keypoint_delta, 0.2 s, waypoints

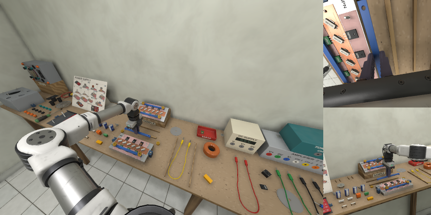R -168 562 495, 0 100 0, 38 0 93, 13. Base. Camera 637, 0 59 81, 100 0 0

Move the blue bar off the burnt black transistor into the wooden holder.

R501539506505500514496500490 B500500500
